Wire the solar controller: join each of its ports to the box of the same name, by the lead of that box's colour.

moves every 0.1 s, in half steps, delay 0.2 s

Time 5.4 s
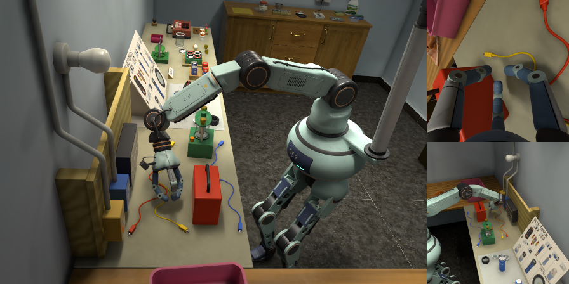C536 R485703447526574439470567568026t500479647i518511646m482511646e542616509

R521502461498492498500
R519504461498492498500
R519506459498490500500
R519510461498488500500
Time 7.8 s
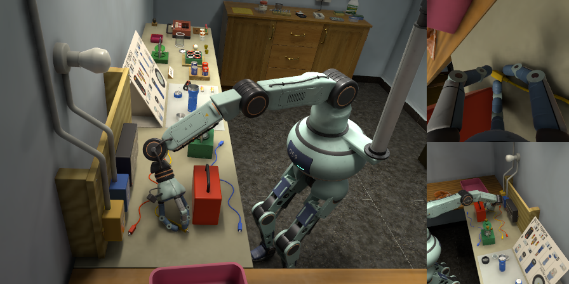C536 R495716429539571442460570559022t500481646i517508646m483508645e543636498

R500502500t500508496
Rt500502499i491498496m510498496
Rt500504499i487496494m514496494
R500502500t500505498i486495493m515495492
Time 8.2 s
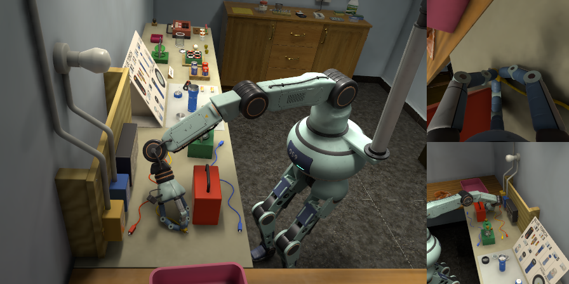C536 R495717429539571442460570559007t500491642i512504643m487504643e543637498

hold
R500502498
R500498498
R500492500i486496492m516496492
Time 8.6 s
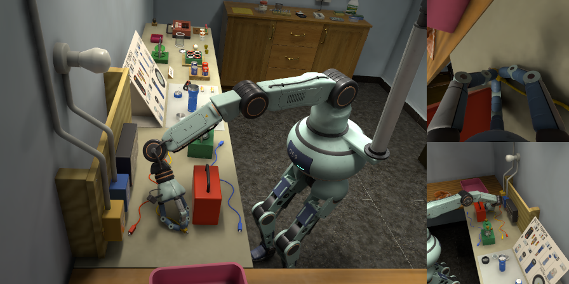C536 R495716429539571442460570559007t500491643i511504644m487504644e543637498

R500482500i485496492
R500474500
R500474500t500503498m516496491
R500476500
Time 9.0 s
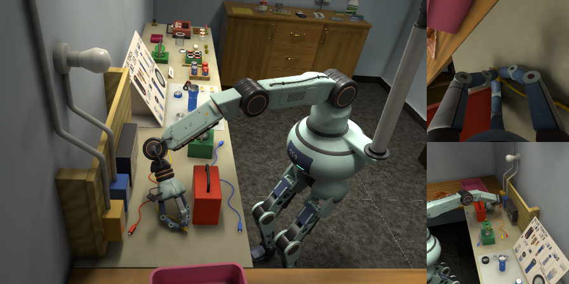C536 R495715429539571442460570559006t500492642i511504643m487503644e543635498

R500486500t500503499m517497491
R500492500
hold
hold
